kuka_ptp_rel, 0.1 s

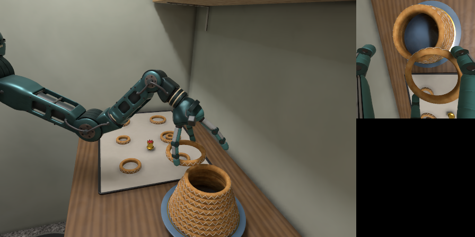R joints 50 59 78 -17 -77 -167, 463 -536 217, 13 -34 -93, -33 87 -37, 148, tips 0 -89 150, 71 41 153, -69 40 153. Torso joints 612. Base. Camera -3 -859 583, 68 60 -43, 68 -73 7

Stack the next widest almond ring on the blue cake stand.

PTP_REL {A1 1.46, A2 2.79, A3 -6.86, A4 0.56, A5 4.10, A6 0.04}
GRIP(135.2)
